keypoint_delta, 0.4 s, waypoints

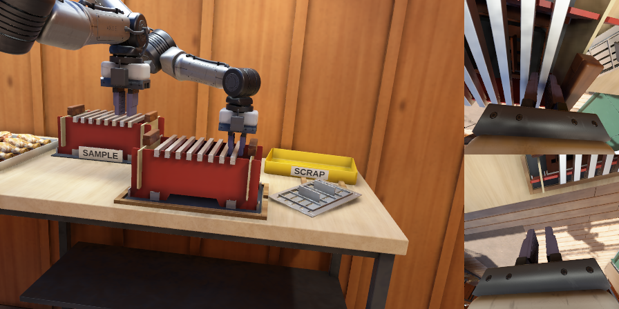R -230 139 884, 0 100 0, 99 0 -11, 16. L 29 239 993, 0 100 0, 99 0 -11, 16. Base. Camera 1219, 2 25 97, 100 -7 0

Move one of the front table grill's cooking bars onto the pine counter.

R500500500 L500501500490500501510500499
